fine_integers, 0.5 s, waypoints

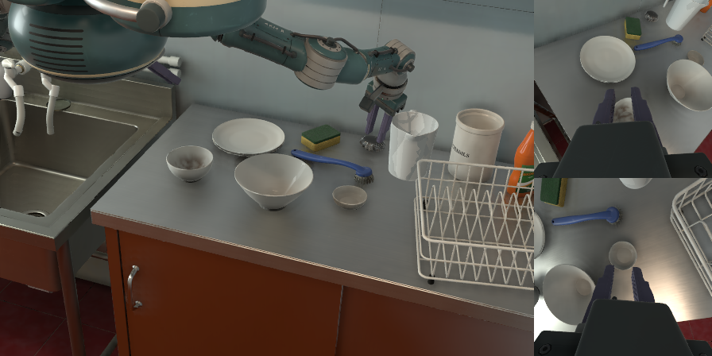R 282 -525 224, 31 12 -94, -48 -83 -27, 24. L 367 -16 249, 41 -60 -68, -61 -74 28, 21. Camera -1194 -598 1031, 82 18 -54, 23 -97 3
28218,-52518,22443,-27984,7950,-3968,2361,36693,-1596,24950,23901,-7049,8442,2105

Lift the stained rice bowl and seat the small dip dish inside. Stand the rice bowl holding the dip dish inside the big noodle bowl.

28235,-52514,9671,-27992,7954,-3977,2361,36693,-1599,12171,23904,-7057,8442,2105
